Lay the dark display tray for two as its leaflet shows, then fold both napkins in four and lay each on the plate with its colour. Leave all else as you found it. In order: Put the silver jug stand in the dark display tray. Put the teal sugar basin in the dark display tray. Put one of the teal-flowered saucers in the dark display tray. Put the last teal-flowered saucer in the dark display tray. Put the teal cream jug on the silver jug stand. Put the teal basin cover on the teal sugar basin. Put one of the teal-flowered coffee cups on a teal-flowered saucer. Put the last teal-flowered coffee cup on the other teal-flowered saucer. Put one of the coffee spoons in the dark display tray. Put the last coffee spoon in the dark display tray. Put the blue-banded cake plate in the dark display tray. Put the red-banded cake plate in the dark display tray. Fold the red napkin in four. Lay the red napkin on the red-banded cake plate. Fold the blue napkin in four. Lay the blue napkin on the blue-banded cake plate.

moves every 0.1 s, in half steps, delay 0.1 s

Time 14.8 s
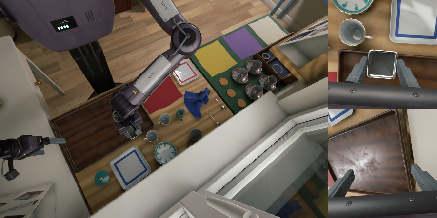C569 R406683269539591517417542464110e329577295 L486696288515597479417500445055e530599344

L397512486e417524460
L399512485e415528468
L404514486498502501500e415538480
L424522488e428548497
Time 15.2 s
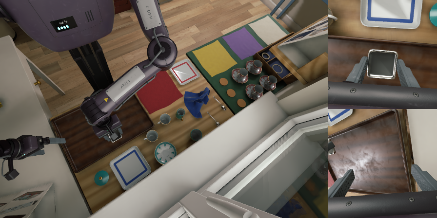C569 R406684269539591517417542464110e329577295 L463699284515597479417501444055e512605336

L445534491e442552510
L471548494e457552517
L485554495e468546520
L493544497e475534517
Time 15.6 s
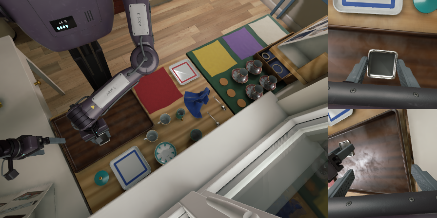C569 R406683269539591517417542464110e329577295 L450706281514597479416500445055e499615337

L497528499e483520510
L498512501e490508504
hold
hold
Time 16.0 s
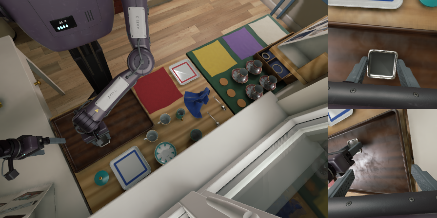C569 R406683269539591517417542464110e329577295 L449714281514597478416500445055e496620340

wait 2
L502498503
L502502503
L502508503
L500512504500498500500e491514508
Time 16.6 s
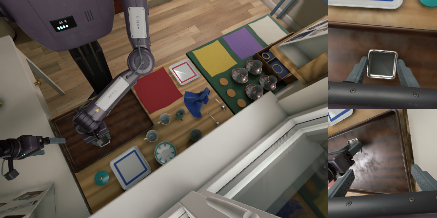C569 R406683269539591517417542464110e329577295 L449714281514597478416500445055e496620340

L500514504e490518511
L501516506e491514508
L500514504e493512507
L500510504e493510507
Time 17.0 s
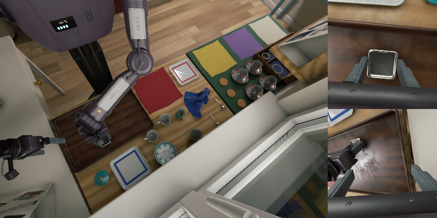C569 R406683269539591517417542464110e329577295 L449718281514597479417500445055e495623342

L502504503
hold
hold
hold
hold
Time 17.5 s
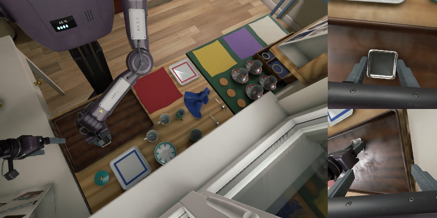C569 R406683269539591517417542464110e329577295 L449719281514597479417500444055e495625343

L500498504500500500515
hold
hold
L501498502
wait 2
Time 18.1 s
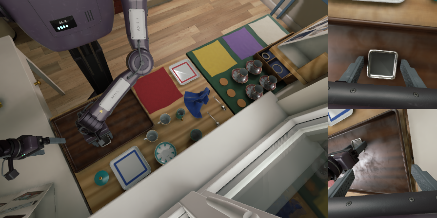C569 R406683269539591517417542464110e329577295 L449719281514597479417500444070e495625343

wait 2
L499488503
L499474503e504502502
L502454503e510510508
L502440503499502498503e509516515
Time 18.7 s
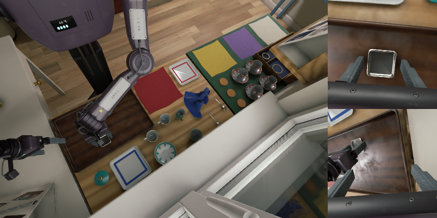C569 R406683269539591517417542464110e329577295 L449716281514597478417500445070e496625343

L507430503e506518517
L516430507500500500505e504522521
L536442509e511526529
L559456513499500498500e519530538
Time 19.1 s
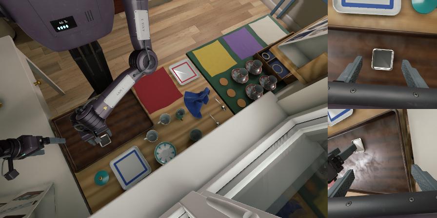C569 R406683269539591517417543464110e329577295 L450702282514597478416500445075e498629348

L582472515498500497500e529534550
L598482518496500498504e532536560
L604488521e533534564
L604488521498500497500e527528563
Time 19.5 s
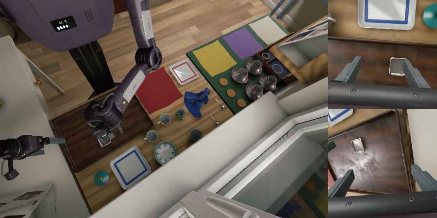C569 R406683269539591517417543464110e329577295 L467695284515596476416499446079e505637359

L602488522e522522559
L601488520498498497503e519520558
L601488520496498498500e518516557
L601486520496500498500e517512551
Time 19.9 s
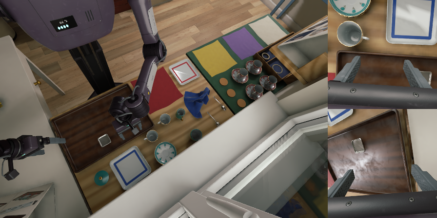C569 R406683269539591517417542464110e329577295 L489693288516595475416500445082e510643373

L603486519e516508544
L603488519498500497504e513506541
L602492517e520502537
L600496514496500498500e536490532
